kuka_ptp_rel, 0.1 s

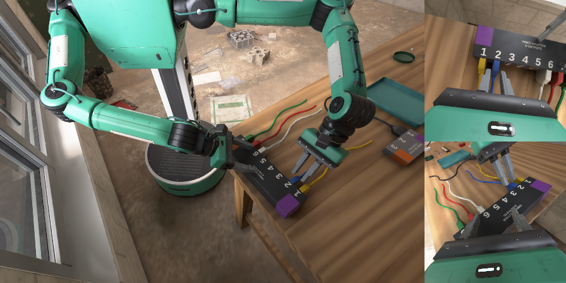R joints 76 -17 -96 63 -72 26 -34, 487 426 60, -9 86 -51, 99 11 0, 74. L joints 13 88 -24 93 112 -59 -53, 527 568 51, 34 -37 -86, -74 -67 0, 22. Torso joints 606. Camera 852 408 603, -60 -15 -78, -13 99 -9

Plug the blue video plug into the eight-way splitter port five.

L: PTP_REL {A1 0.35, A2 -1.10, A3 -0.06, A4 -0.26, A5 -1.16, A6 -0.24, A7 0.36}
